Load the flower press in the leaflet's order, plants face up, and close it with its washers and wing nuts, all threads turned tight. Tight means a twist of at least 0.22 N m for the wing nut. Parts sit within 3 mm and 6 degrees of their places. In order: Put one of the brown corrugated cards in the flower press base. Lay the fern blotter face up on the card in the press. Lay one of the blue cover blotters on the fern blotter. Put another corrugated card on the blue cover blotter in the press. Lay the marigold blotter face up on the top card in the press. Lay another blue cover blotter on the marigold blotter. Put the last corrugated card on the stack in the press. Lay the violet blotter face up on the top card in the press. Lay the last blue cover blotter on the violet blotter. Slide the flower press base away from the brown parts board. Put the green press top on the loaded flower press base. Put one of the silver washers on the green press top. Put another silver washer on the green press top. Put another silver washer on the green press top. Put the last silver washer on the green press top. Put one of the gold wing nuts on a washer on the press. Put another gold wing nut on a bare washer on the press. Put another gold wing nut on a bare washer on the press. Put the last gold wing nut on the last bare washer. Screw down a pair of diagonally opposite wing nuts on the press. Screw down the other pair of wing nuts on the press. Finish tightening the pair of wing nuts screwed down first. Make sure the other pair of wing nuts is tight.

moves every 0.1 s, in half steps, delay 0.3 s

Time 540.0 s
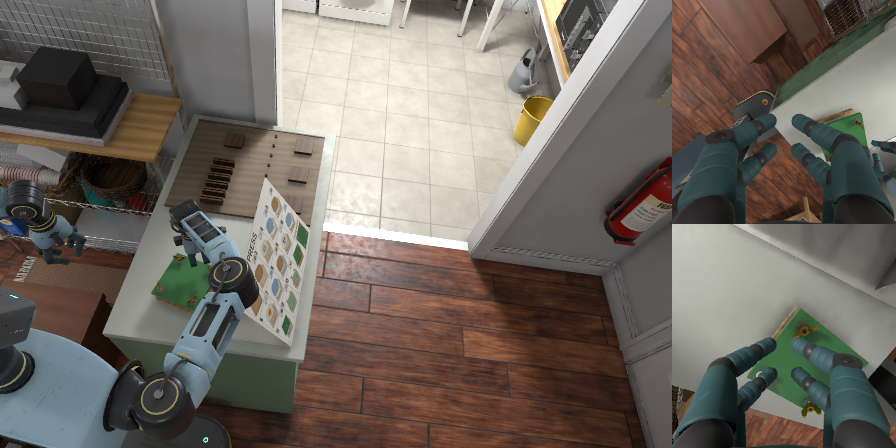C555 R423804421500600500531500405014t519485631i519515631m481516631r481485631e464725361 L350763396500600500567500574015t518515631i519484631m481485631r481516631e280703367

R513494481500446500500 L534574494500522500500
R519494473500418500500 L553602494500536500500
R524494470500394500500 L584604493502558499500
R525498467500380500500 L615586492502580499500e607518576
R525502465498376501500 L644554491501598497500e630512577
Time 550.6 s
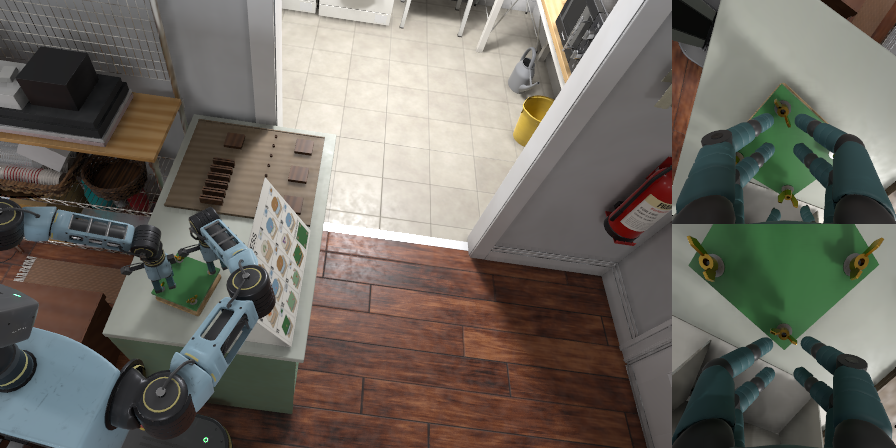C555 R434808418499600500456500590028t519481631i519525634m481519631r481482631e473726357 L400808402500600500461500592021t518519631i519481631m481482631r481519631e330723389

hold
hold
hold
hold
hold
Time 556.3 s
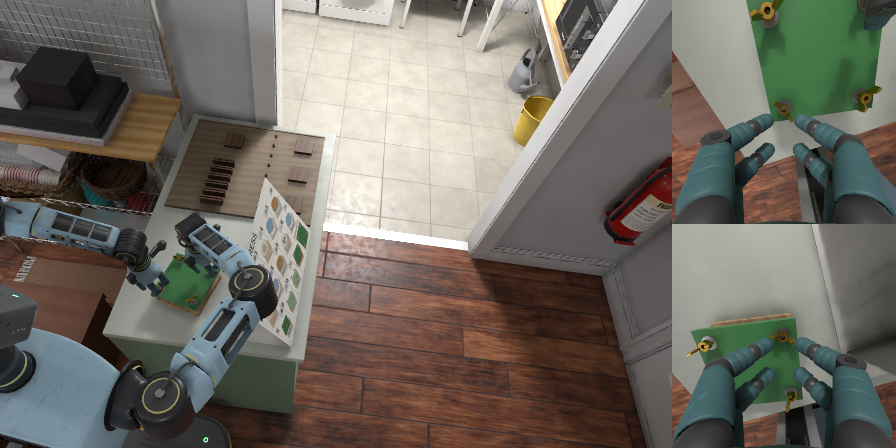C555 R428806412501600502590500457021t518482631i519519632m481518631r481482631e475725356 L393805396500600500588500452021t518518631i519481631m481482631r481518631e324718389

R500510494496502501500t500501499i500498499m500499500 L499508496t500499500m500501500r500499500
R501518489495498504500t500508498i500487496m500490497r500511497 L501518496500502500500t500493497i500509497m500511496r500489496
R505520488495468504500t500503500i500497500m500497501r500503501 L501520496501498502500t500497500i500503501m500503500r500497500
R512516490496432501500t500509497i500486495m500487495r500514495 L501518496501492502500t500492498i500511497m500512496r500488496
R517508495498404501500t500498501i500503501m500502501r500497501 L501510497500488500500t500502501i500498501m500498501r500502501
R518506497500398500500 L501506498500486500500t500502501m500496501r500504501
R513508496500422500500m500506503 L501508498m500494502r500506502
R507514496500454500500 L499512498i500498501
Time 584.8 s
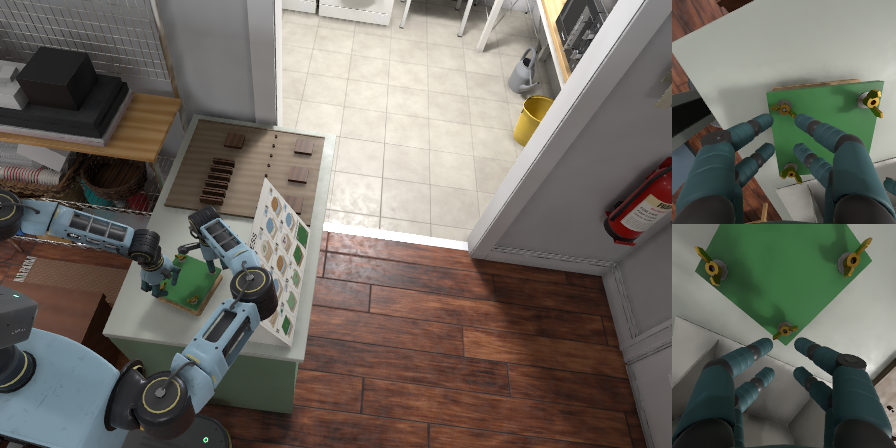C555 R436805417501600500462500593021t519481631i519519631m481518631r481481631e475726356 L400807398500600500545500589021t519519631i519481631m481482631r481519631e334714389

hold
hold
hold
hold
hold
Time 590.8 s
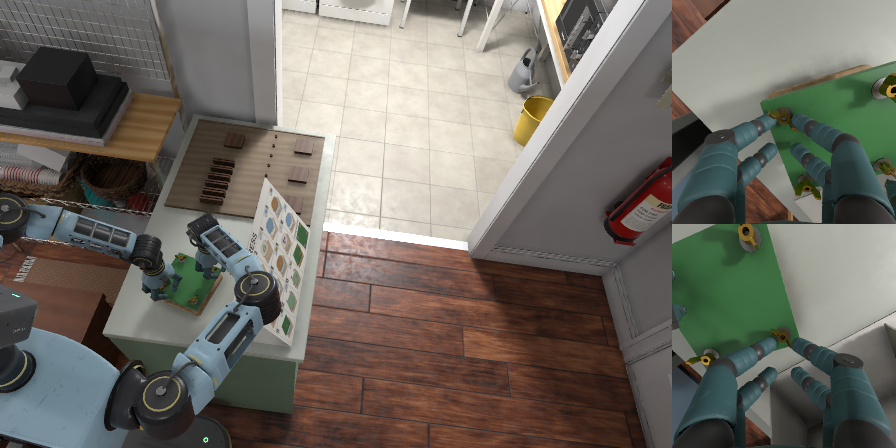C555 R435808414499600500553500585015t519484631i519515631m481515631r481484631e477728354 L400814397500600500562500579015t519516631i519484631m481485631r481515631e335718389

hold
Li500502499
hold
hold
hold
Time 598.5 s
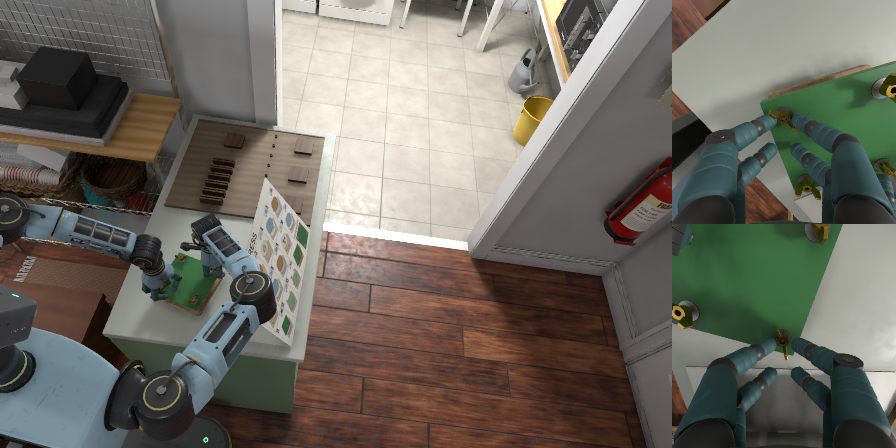C555 R436812416500600500506500600015t519484631i519515631m481515631r481484631e474730355 L400814397500600500562500579015t518516631i519485631m481485631r481515631e335718389

hold
Li500501500
hold
hold
hold
hold
Li500501500
hold
hold
hold
Li500501500
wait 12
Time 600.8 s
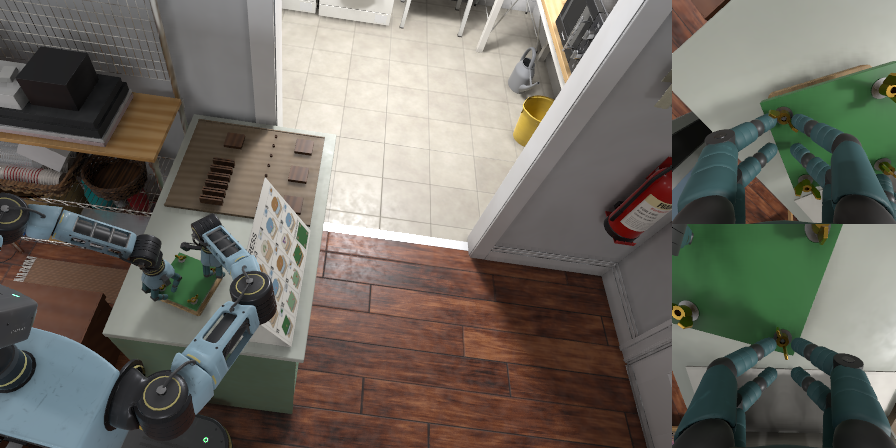C555 R436812416500600500506500600015t519484631i519515631m481515631r481484631e474730355 L400814397500600500562500579015t518516631i519484631m481485631r481515631e335718389

hold
hold
hold
hold
Lt501500500
hold
hold
hold
Lt499499500
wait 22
R496502489500548500500e502496499
R494506481500598500500
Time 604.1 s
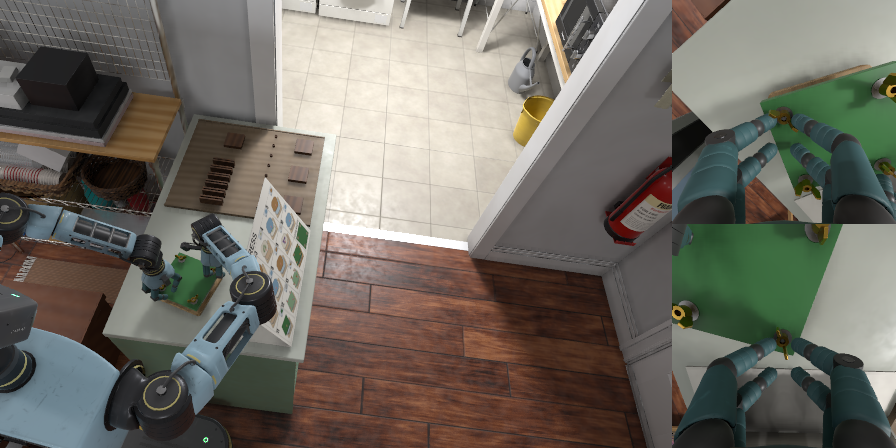C555 R436812416500600500506500600015t519484631i519515631m481515631r481484631e474730355 L400813397500600500562500579015t519515631i519485631m481485631r481515631e335718389

R491506478500638500500
R485502478500654500500
R481500481500660500500 Lt500500499i500500499
R478500484500662500500 Li500500499
R474500489500664500500 Li500501500
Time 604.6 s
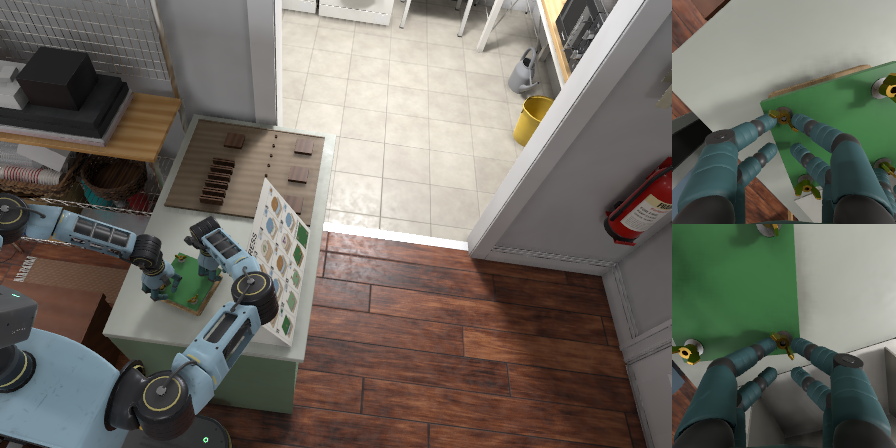C555 R435813414500600500544500590015t519484631i519515631m481515631r481484631e475730355 L400813397500600500562500579015t519515631i519485631m481485631r481515631e335718389

R474500496500664500500 Li500500501
R473498502500664500500
R475498506500664500500 Lt499499500
R478500511500664500500e473506513
R482500516500664500500
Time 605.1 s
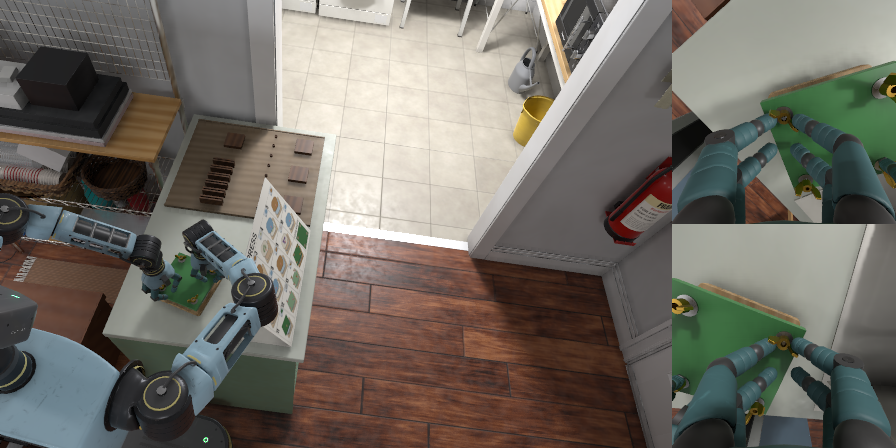C555 R431813411500600500600500502015t518484631i519516631m481515631r481484631e475731355 L400814397500600500562500579015t519516631i519484631m481485631r481515631e335718389

R485498519500664500500 Lt500499500i500501499
R490498522500664500500
R496498522500664500500
R501500523500662500500i500499500 Lt500499501
R506500521500662500500
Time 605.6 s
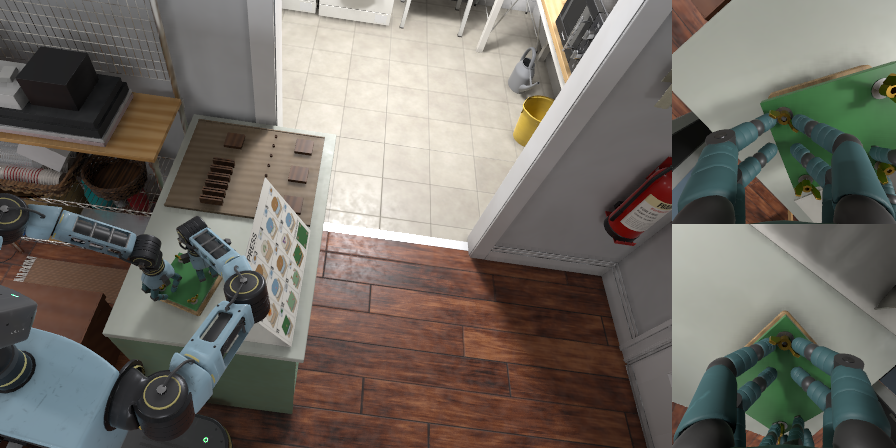C555 R427813414500600500536500407016t518484631i519516631m481515631r481484631e471732356 L400814397500600500562500579015t518516631i519484631m481485631r481515631e335718389

R510498518500650500500t501501499i500498500
R505498509500586500500
R497496499502506499500 Lt500499499
R493490490502430499500t500501500
R490484482502380499500
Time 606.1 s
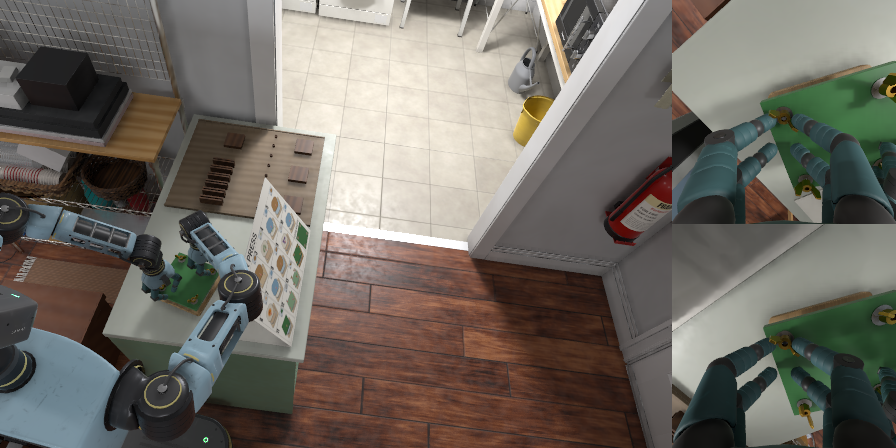C555 R427813419500600500442500419016t519484631i519516631m481515631r481484631e467734357 L400813397500600500562500579015t518516632i519484631m481485631r481515631e335718389

R492478475500354500500
R497476471500342500500t499499500
R504478472500340500500i500501500 Li500501500
R506480473500338500500
R511486476500338500500 Lt501499499
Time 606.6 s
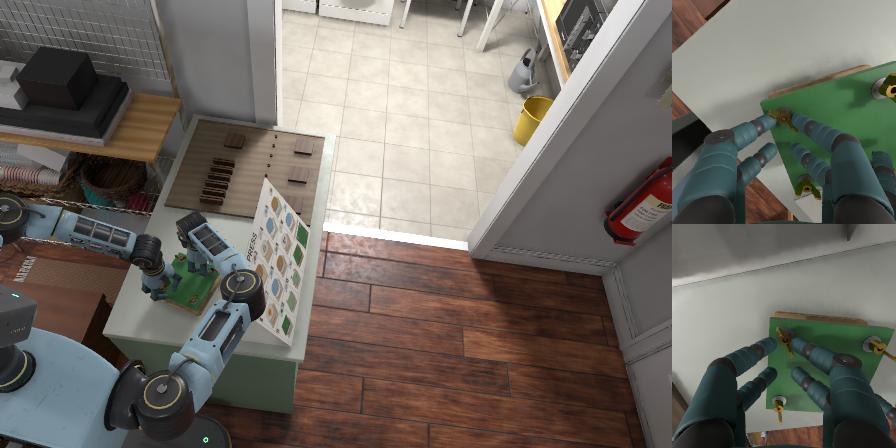C555 R426811417500600500485500401014t519485631i519515631m481515631r481484631e469733357 L400814397500600500562500579015t518516631i519484631m481485631r481515631e335718389

R516490478500338500500
R520494483500338500500
R523496487500338500500 Lt500499500
R525498492500336500500
R525498499500336500500e506488500 Li500501500
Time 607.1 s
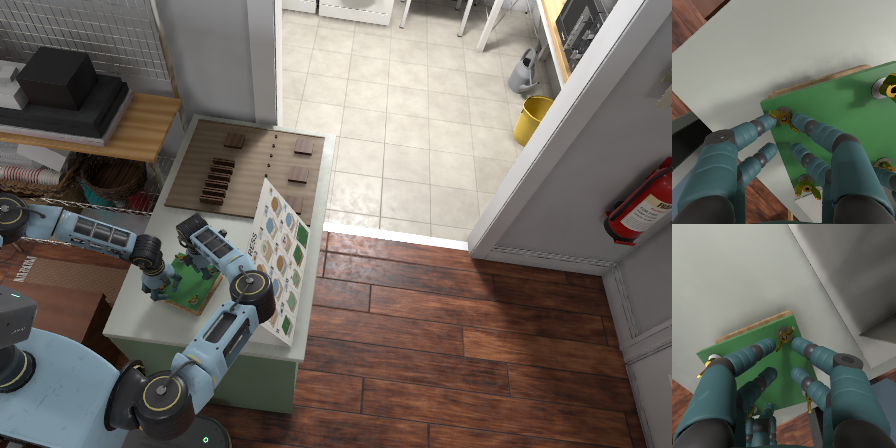C555 R428808412500600501581501442016t518484631i519516631m481515631r481484631e474730355 L400814397500600500562500579015t519515631i519484631m481485631r481515631e335718389

R525498505500338500500 Lt499500500
R522500510500338500500
R517502514500344500500
R513508515502352499500
R509518514502370499500
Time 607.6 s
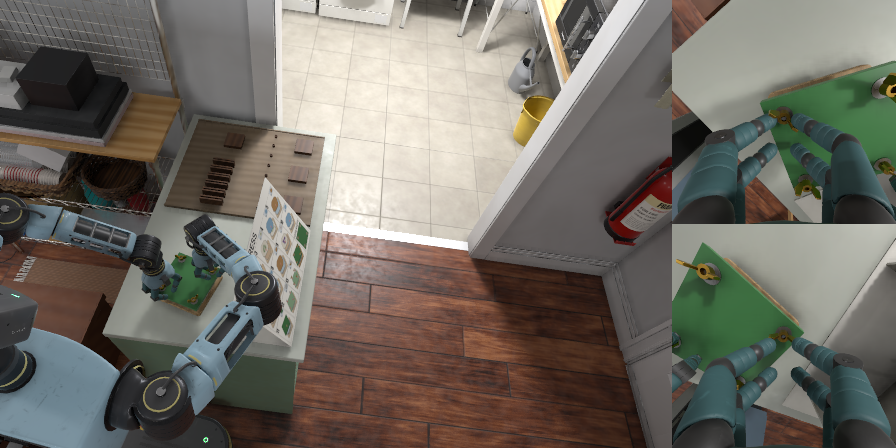C555 R433808412499600500588501547016t518484631i519516631m481515631r481484631e477728354 L400814397500600500562500579015t519515631i519484631m481485631r481515631e335718389

R506528513500398500500
R501528502500476500500
R495522489500556500500
R490512480500618500500
R487504477500646500500
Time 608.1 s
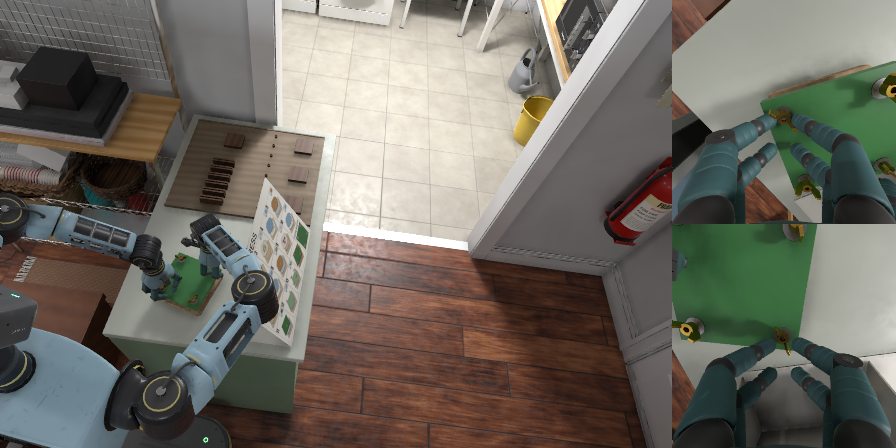C555 R436811415500600499520501598016t518484631i519516631m481515631r481484631e476729355 L400814397500600500562500579015t519516631i519484631m481485631r481515631e335718389

R483500480500658500500 Lt500500501
R478500484500662500500
R476500489500664500500
R474500496500664500500i500499500
R473500502500664500500t501501501 L499500498t499499499
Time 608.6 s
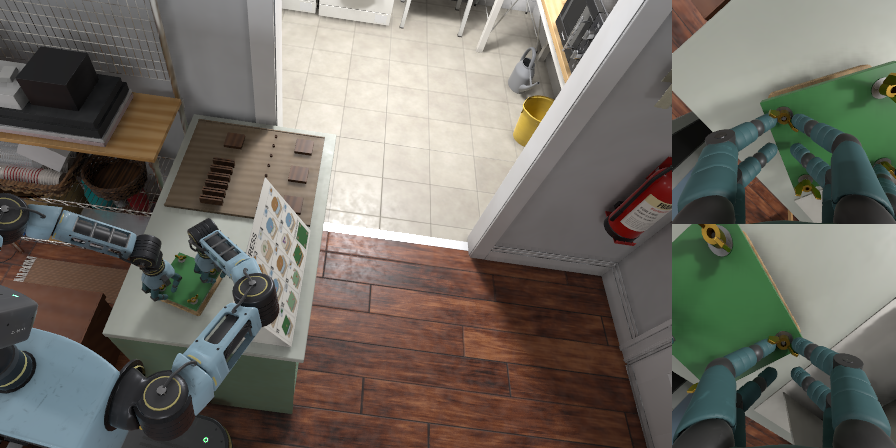C555 R433813412499600500584501555016t518484631i519516631m481515631r481484631e476731354 L400813397500600500562500579015t519516631i519484631m481485631r481515631e335718389

R475498506499664498500e474504512 Li500501499
R476498511499664498500
R482498516500664500500t501501500
R486500521500662500500 Lt500499500
R492500521500662500500 Li500501500
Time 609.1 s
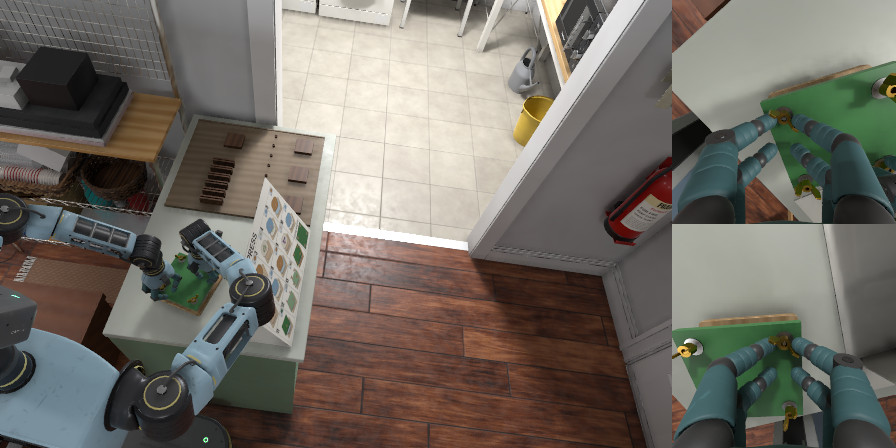C555 R429813412500600500586500449016t518484632i519516631m481515631r481484631e474732355 L400814397500600500562500579015t518516631i519485631m481485631r481515631e335718389

R496500522500662500500t500501499i500498499
R503498522500664500500
R506498521500664500500
R510498518500652500500 Lt501499499
R505498509502586499500
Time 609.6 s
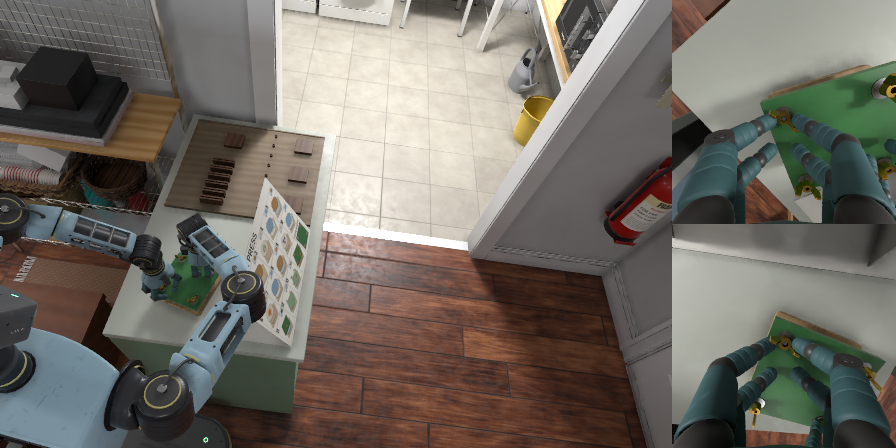C555 R426814417500600500493500400016t519485631i519516631m481515631r481484631e469734357 L400814397500600500562500579015t518516631i519484631m481485631r481515631e335718389

R497496499502506499500
R492490488500428500500i500497499
R490484480500380500500
R492480475500354500500t500499500 Lt499499500
R496476474500344500500i500501500 Li500501500
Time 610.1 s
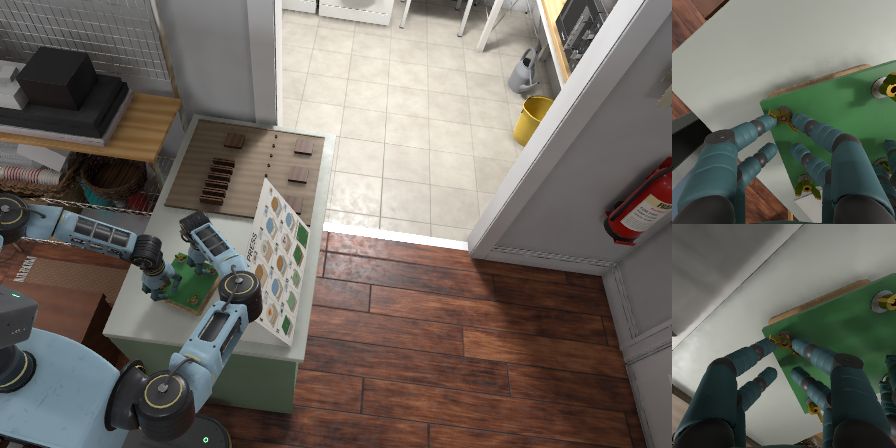C555 R427813419500600500435500424015t519485631i519516631m481515631r481484631e467735357 L400814397500600500562500579015t519515631i519485631m481485631r481515631e335718389

R502476472500340500500
R506480473500338500500
R513484475500338500500
R516490478500336500500
R522494483500338500500
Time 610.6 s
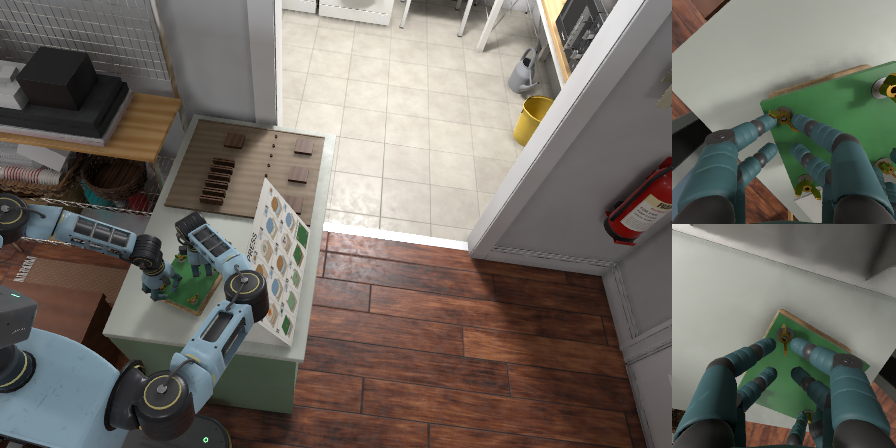C555 R426810415500600500528500404015t519484631i519515631m481515631r481484631e471732357 L400814397500600500562500579015t519515631i519485631m481485631r481515631e335718389

R523498487500338500500e517486495
R525498492500338500500
R525498499500336500500
R525498505500336500500 Lt500499500
R522498510500338500500 Lt500500501
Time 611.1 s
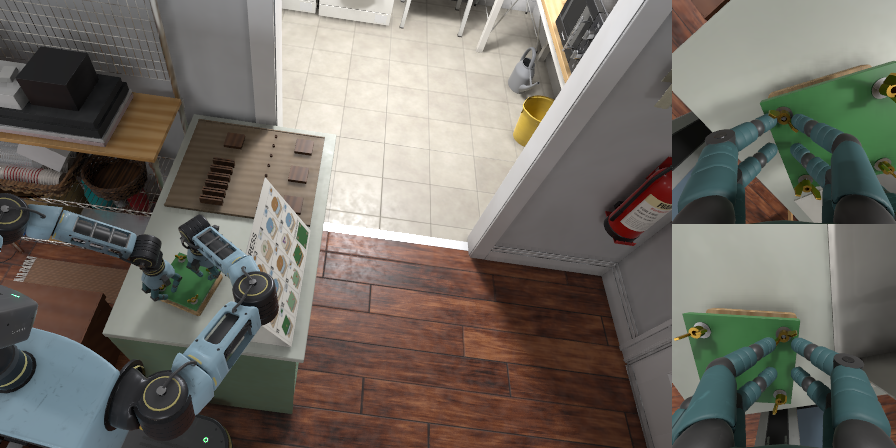C555 R430808412500600500598500482015t519484631i519515631m481515631r481484631e476730355 L400814397500600500562500579015t518515631i519485631m481485631r481515631e335718389

R517502514500344500500 Lt500499500
R514508517500354500500 Lt500499500
R509520516500370500500 Lt500500499
R506528513500390500500
R502524508500426500500
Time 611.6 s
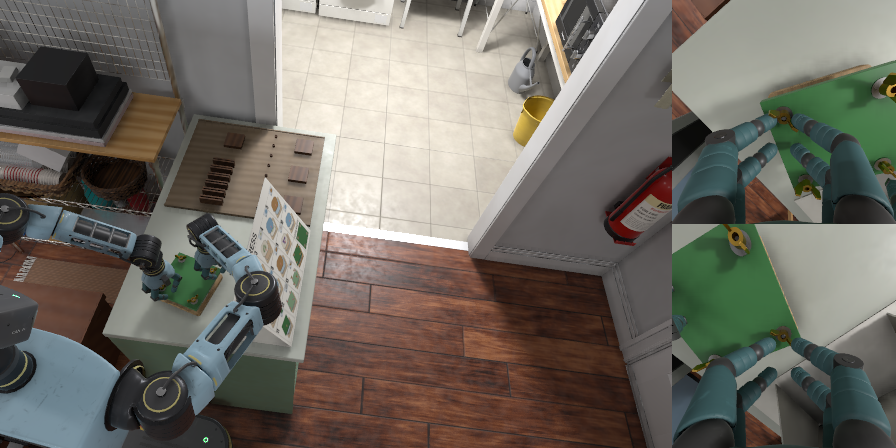C555 R435808413500600500561501579015t519484631i519515631m481515631r481484631e477728354 L400814397500600500562500579015t519515631i519485631m481485631r481515631e335718389

R501514504502458499500
R500504500
hold
hold
hold
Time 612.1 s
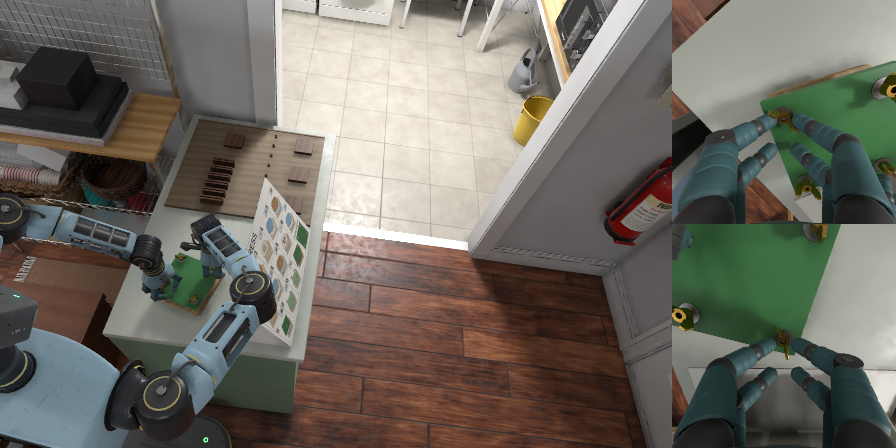C555 R436812416500600499506501600015t519484631i519515631m481515631r481484631e474730355 L400814397500600500562500579015t519516631i519485631m481485631r481515631e335718389

Lt499499501i500501500
Li500500501
Li500499500
Lt500499500i500500499
Li500500499
hold
Lt500499499
Li500501500
Lt500500499
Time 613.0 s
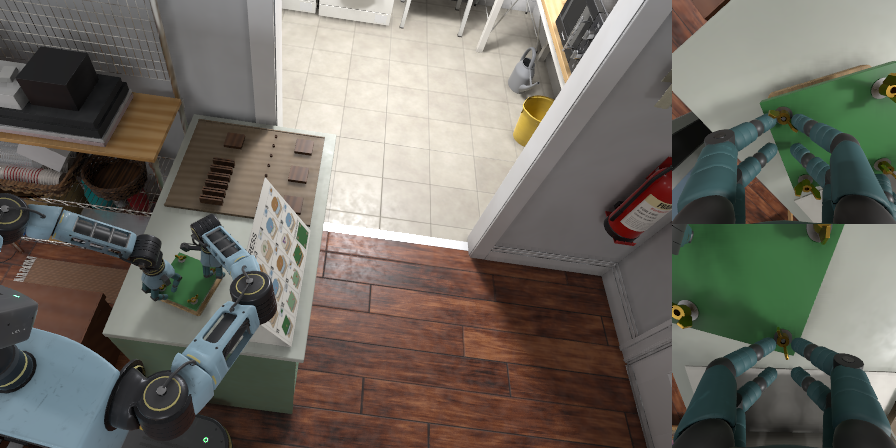C555 R436813416500600500505500600015t519484631i519515631m481515631r481484631e475730355 L400814397500600500562500579015t518515632i519484631m481485631r481515631e335718389

hold
hold
hold
hold
Lt500499500
hold
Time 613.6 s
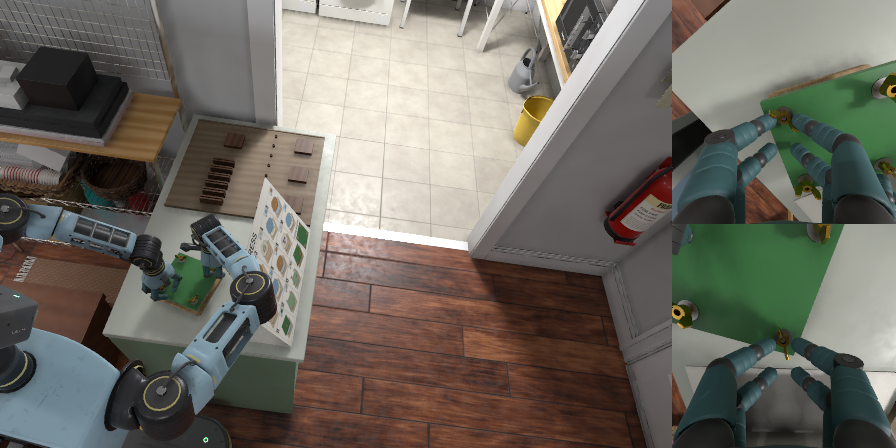C555 R436813416500600500505500600015t519484631i519515631m481515631r481484631e475730355 L400814397500600500562500579015t519516631i519484631m481485631r481515631e335718389

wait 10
R497502490500550500500
R495506483500600500500
R489506478500638500500
R485504478500654500500
R481500479501660502500
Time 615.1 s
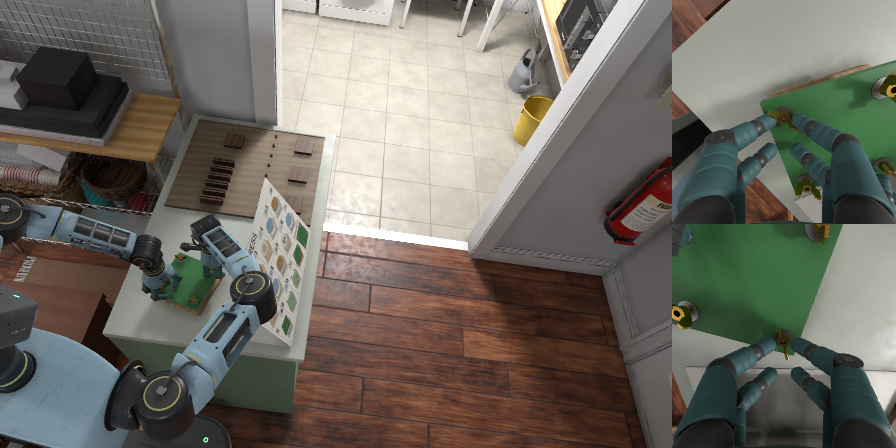C555 R436813416500600500510500599015t519484631i519515631m481515631r481484631e475730355 L400814397500600500562500579015t519516631i519484631m481485631r481515631e335718389

R478500482500662500500e496502501 Li500501501
R476500489500664500500t500501500 Lt500499500
R474500496500664500500
R473500502500664500500i500500501 Li500501500
R475500508500664500500
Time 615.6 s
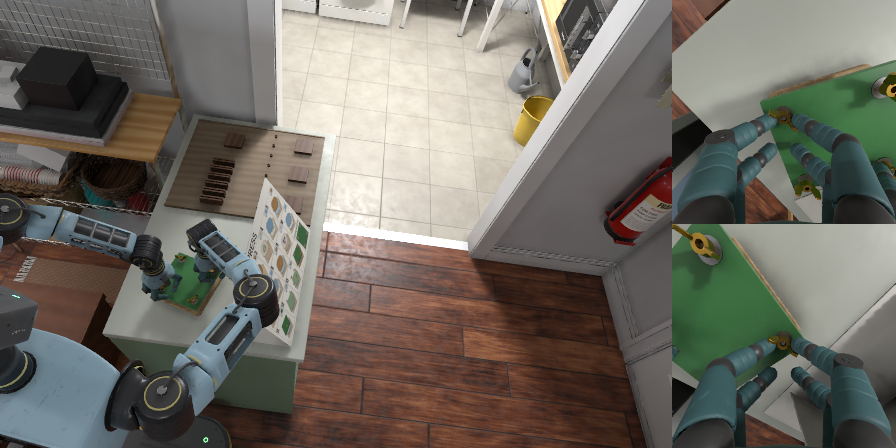C555 R433813412500600500589500545016t519484631i519515631m481515631r481484631e476731354 L400814397500600500562500579015t519516631i519484631m481485631r481515631e335718389

R479500513500664500500 Li500501499
R480498517500664500500
R485500519500664500500
R490500522500664500500i500499499 Li500500499
R496498522500662500500
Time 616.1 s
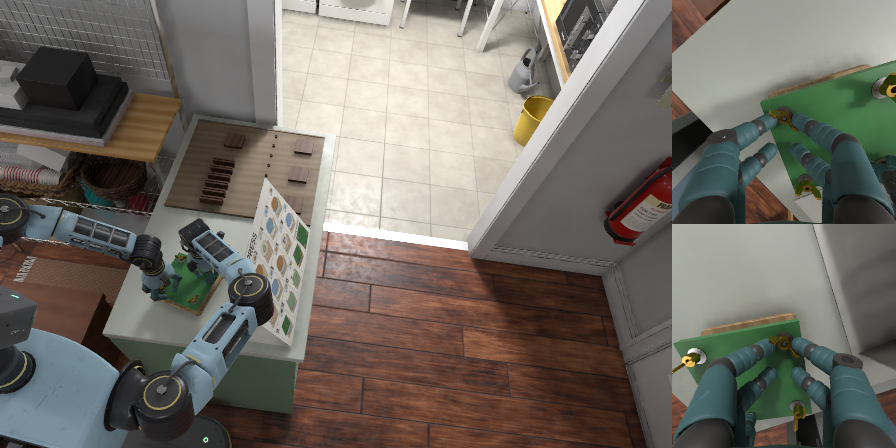C555 R428814412500600500580500440016t518484631i519516632m481515631r481484631e473733355 L400814397500600500562500579015t519516631i519485632m481485631r481515631e335718389

R501498523500662500500
R506498521500662500500i500498499
R510498518499650498500t501501500
R505498509501586497500
R497496499502506499500
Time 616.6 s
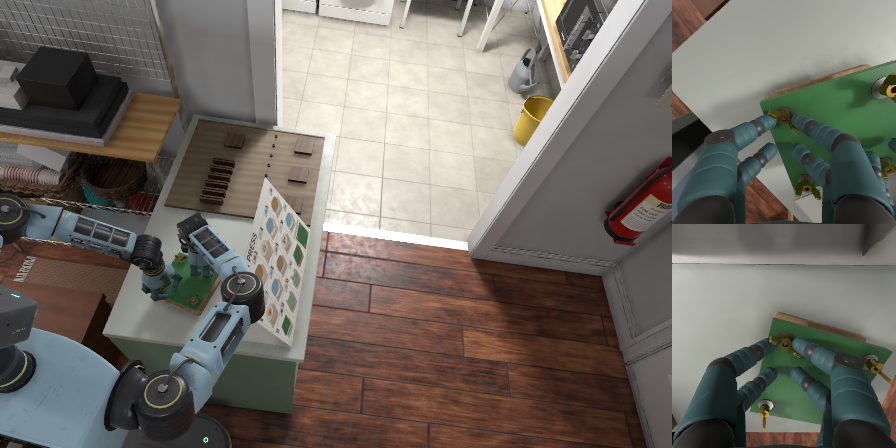C555 R427814417500600500481500402016t518484631i519517631m481515631r481484631e468735357 L400814397500600500562500579015t519515631i519484631m481485631r481515631e335718389

R492490488502430499500i500497499
R490484480500380500500
R492478475500354500500t499499500 Li500501500
R496476472500344500500i500500501 Lt499499499
R502478472500340500500i500501501
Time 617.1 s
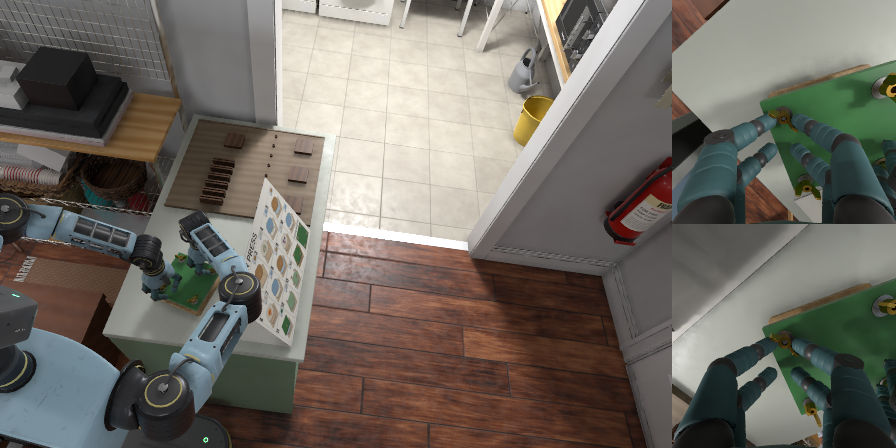C555 R427813419500600500440500420015t519485631i519516631m481515631r481484631e467735357 L400814397500600500562500579015t519515631i519484631m481485631r481515631e335718389

R506480473500338500500e525476494
R513486475500338500500i500501500 Lt500499500
R516488478500338500500
R522494483500338500500
R524496489500336500500
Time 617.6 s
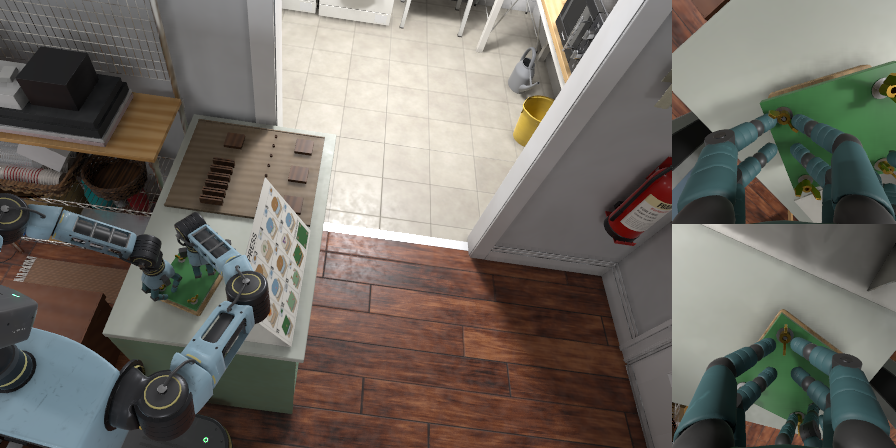C555 R427809414500600501538501408015t518484631i519515631m481515631r481484631e472732356 L400814397500600500562500579015t518516631i519484631m481485631r481515631e335718389

R525498494500336500500 Li500501500
R525498499500338500500
R524498503500338500500
R521500508500338500500
R517504514500344500500
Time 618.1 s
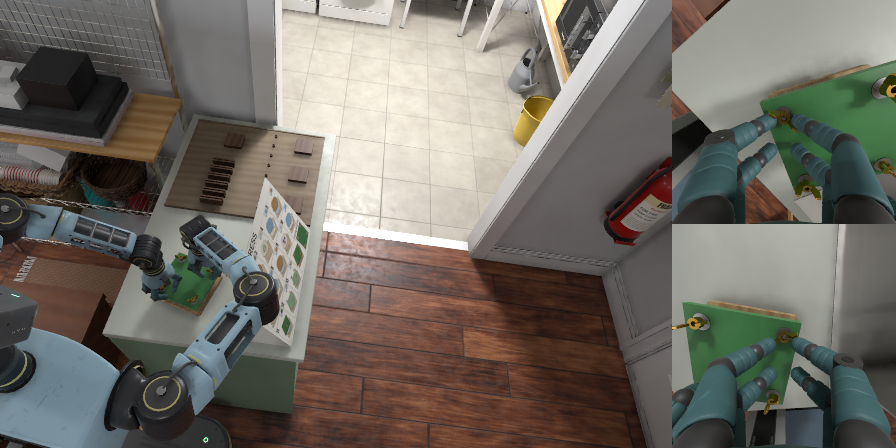C555 R431808412499600501600501493015t518484631i519516631m481515631r481484631e477729354 L400814397500600500562500579015t518515631i519484631m481485631r481515631e335718389

R513508515500352500500
R509518514500370500500
R506526513502390499500 Lt500499500
R503524510502426499500
R501514504502458499500
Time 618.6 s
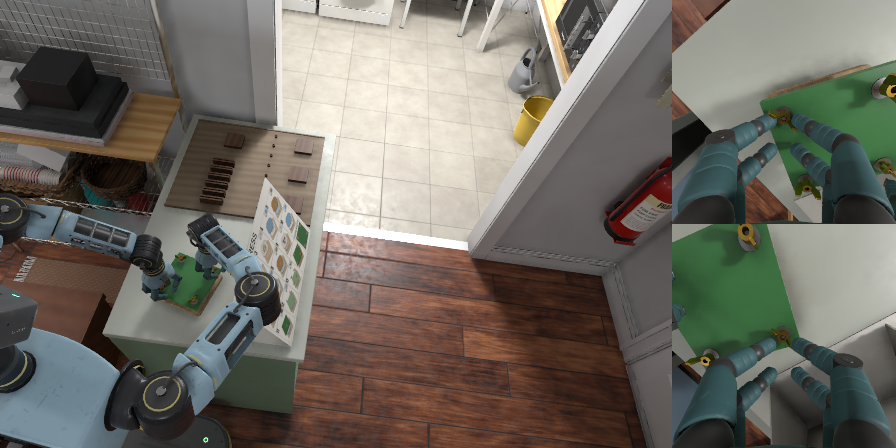C555 R435809414499600499553501585015t518484631i519516631m481515631r481484631e477729354 L400814397500600500562500579015t518515631i519485631m481485631r481515631e335718389

hold
hold
hold
R499498498
hold
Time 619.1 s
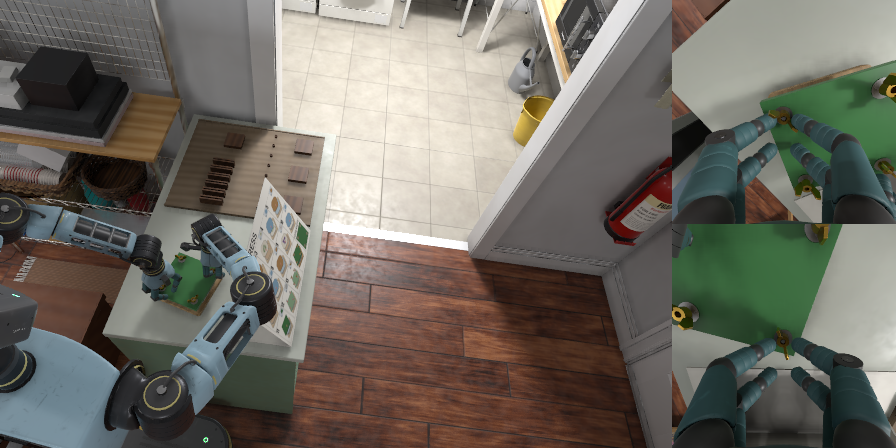C555 R436813416499600500506500600015t518484631i519516631m481515631r481484631e475731355 L400814397500600500562500579015t518515631i519484631m481485631r481515631e335718389

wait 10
Lt500500499
hold
hold
hold
Lt500499500
hold
hold
hold
Lt500499500
hold
hold
hold
hold
hold
R497504490500544500500 L499498498500502500500t500499501
R495506485500590500500 L499498496500504500500i500500499
R492506480500626500500 L499500496500506500500t500499500
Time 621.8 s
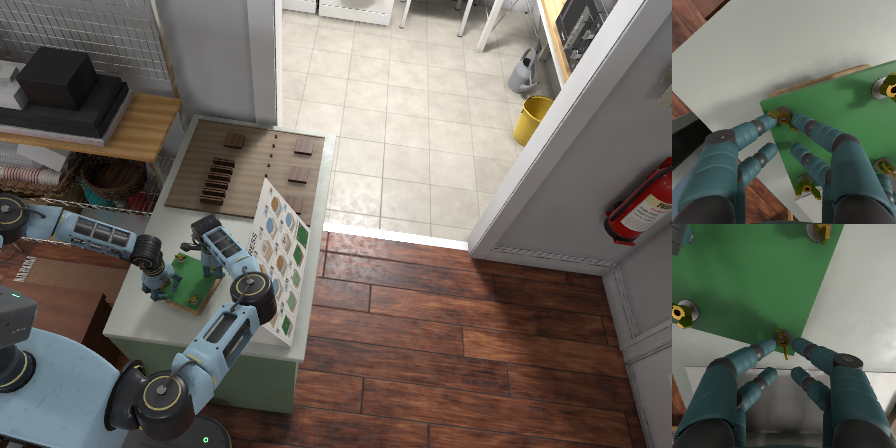C555 R436813416500600500505500600015t518484631i519516631m481515631r481484631e475731355 L400814397500600500562500579015t519516631i519485631m481485631r481515631e335718389

R487504477500640500500
R483500480500646500500 L499500496500506500500i500501500
R480500483500648500500e498500501 L497498497500506500500
R478498488500648500500 L497498497500506500500
R477498493500648500500t501501500 L497500499500506500500
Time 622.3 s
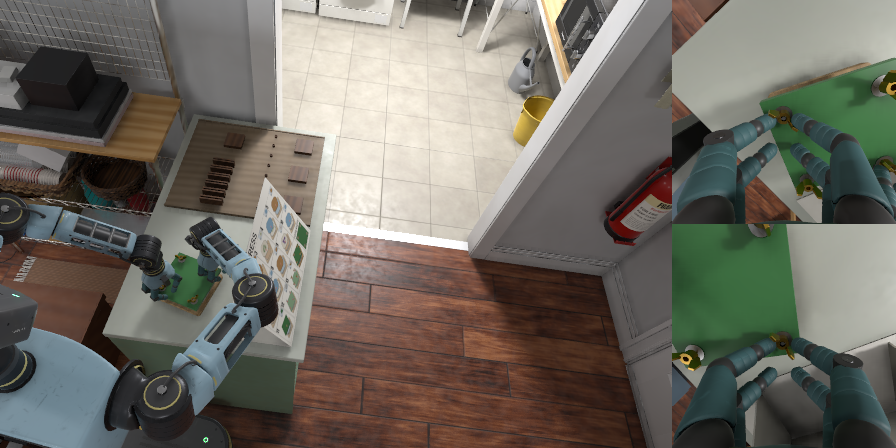C555 R435814414500600500557500582015t518484631i519516631m481515631r481484631e476731354 L400814397500600500564500577015t519515632i519484631m481485631r481515631e335718389

R476498497500648500500 L499500498t499499499
R475498501500648500500 L499500496500506500500
R477498507500648500500 Li500501500
R480498510500644500500 L499498496500506500500
R485500511500630500500i500499500
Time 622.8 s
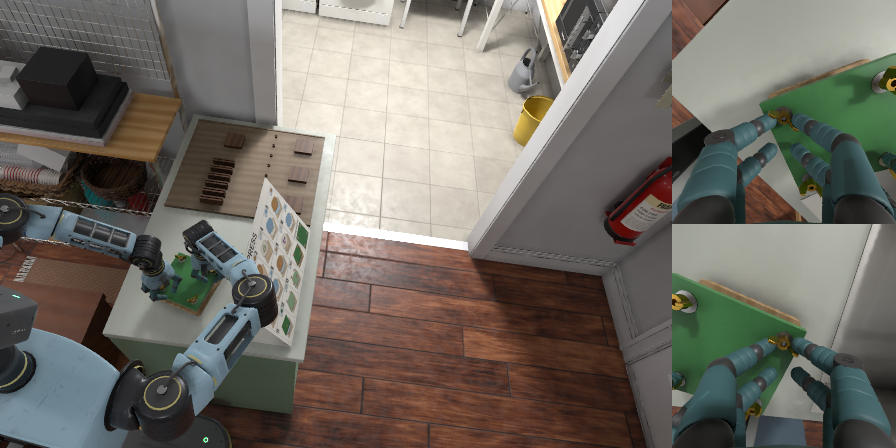C555 R431814411500600500600500496016t518484631i519516631m481515631r481484631e475732354 L400814397499600500566501575015t519516631i519484631m481485631r481515631e335718389

R488500510500612500500 L499498498500504500500
R492500509500590500500 L499498498499504498500
R494500508500572500500
R495498506500560500500
R497498505500554500500 L499500496502502499500t500498500i500501500
